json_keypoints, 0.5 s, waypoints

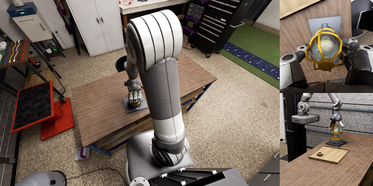R 491 61 149, 0 0 -100, -100 9 0, 103, tips 0 -65 176, 30 53 178, 0 61 178, -30 53 178. Camera 11 139 838, 57 -14 -81, -25 -97 0
{"arm": {"points": [490.7, 60.3, 269.0, 551.8, 55.2, 149.0, 429.5, 65.9, 149.0], "thumb": [0.0, -65.0, 175.8], "index": [30.3, 52.9, 178.0], "middle": [0.0, 61.1, 177.6], "ring": [-30.3, 53.3, 178.0]}}

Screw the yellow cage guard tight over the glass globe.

{"arm": {"points": [490.5, 60.0, 268.7, 555.1, 54.9, 148.7, 426.0, 65.4, 148.7], "thumb": [0.0, -68.8, 175.6], "index": [30.3, 56.9, 178.0], "middle": [0.0, 65.7, 177.6], "ring": [-30.3, 57.1, 178.0]}}
